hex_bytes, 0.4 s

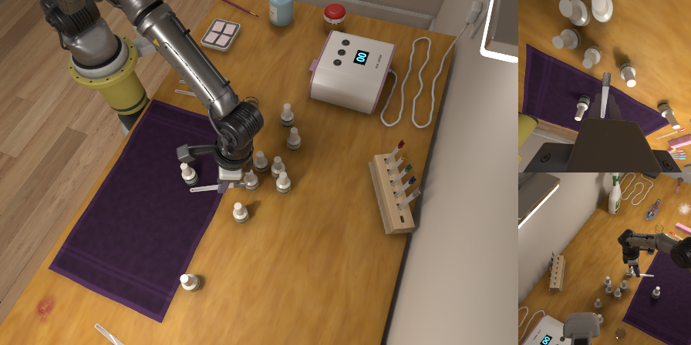R -129 681 310, -28 96 3, 6 5 -100, 10. Camera 775, -7 89 44, 100 7 0

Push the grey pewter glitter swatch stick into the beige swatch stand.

9848425E39ABA709C6E98
